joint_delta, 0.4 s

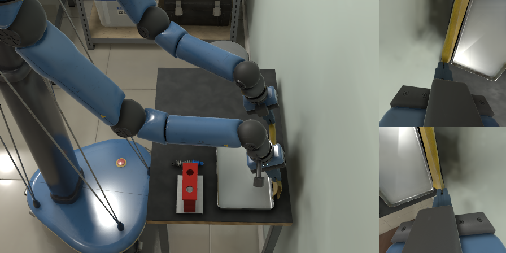R joints 1 28 68 3 -72 -99, 691 -213 138, 41 5 -91, 90 11 41, 3. L joints -26 34 58 -14 -72 -55, 668 -14 140, 41 5 -91, -90 -11 -42, 2. Torso joints 766. Base. Camera 539 -929 1335, -8 58 -81, 99 13 0

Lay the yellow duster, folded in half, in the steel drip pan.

R506419561498500497499 L472429551502496530499 B500500500
